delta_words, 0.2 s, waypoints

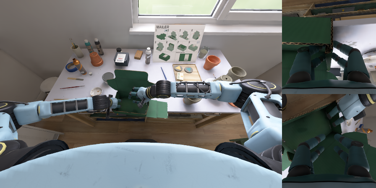R -43 510 276, -64 73 22, -64 -67 37, 21, tips 19 -16 132, 19 21 131, -19 21 132, -19 -21 132. L -177 607 283, 8 91 42, -99 4 12, 5, tips 18 12 128, 19 -9 127, -19 -9 127, -19 11 128. Base. Head 1 59. Camera 1395, 0 86 51, 100 0 0

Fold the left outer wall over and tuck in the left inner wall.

R left 29 down 1 away 17 tipaway 10 ccw 10 tipright 1 close 15t500504499i500491499m500491499r500509499 L down 4 tipaway 0 close 5t500497499i500505498m500507497r500492497 B500500500
